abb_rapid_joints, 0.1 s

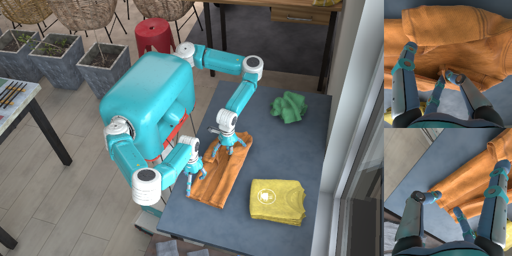R joints 94 57 -95 137 86 -69 86, 301 -169 90, 1 0 -100, 98 22 1, 36, tips 0 -25 123, 94 0 110, 0 24 123, -97 0 108. L joints 83 30 -80 108 -98 83 -129, 363 37 61, 0 -1 -100, -72 69 -1, 0, tips 0 1 124, 75 0 122, 0 -10 126, -78 0 121. Torso joints 410. Base. Camera 841 -870 1369, -40 54 -74, 87 48 -12
T_ROB_R: MoveAbsJ [94.4,56.8,-94.7,136.9,86.1,-69.4,85.8], vmax, fine, tool0;
T_ROB_R: g_MoveTo 35.8;
T_ROB_R: Set_thumb [0.0,-25.0,122.9];
T_ROB_R: Set_index [94.4,0.0,110.2];
T_ROB_R: Set_middle [0.0,24.3,123.1];
T_ROB_R: Set_ring [-96.7,0.0,108.1];
T_ROB_L: MoveAbsJ [82.9,29.9,-80.0,108.1,-97.6,82.7,-129.2], vmax, fine, tool0;
T_ROB_L: g_MoveTo 0.0;
T_ROB_L: Set_thumb [0.0,1.3,124.1];
T_ROB_L: Set_index [75.3,0.0,121.7];
T_ROB_L: Set_middle [0.0,-9.7,126.1];
T_ROB_L: Set_ring [-78.2,0.0,121.0];
Set_torso [410.1];
Set_base [0.0,0.0,0.0];

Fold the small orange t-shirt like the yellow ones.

T_ROB_R: g_MoveTo 36.1;
T_ROB_R: Set_thumb [0.0,-25.1,122.9];
T_ROB_R: Set_index [95.9,0.0,108.9];
T_ROB_R: Set_middle [0.0,24.2,122.5];
T_ROB_R: Set_ring [-95.8,0.0,108.6];
T_ROB_L: MoveAbsJ [82.7,30.4,-80.3,111.6,-98.1,82.8,-128.3], vmax, fine, tool0;
T_ROB_L: Set_thumb [0.0,-31.9,93.4];
T_ROB_L: Set_index [75.4,0.0,121.6];
T_ROB_L: Set_middle [0.0,35.3,77.2];
T_ROB_L: Set_ring [-77.9,0.0,121.2];
Set_base [-0.2,0.0,0.0];
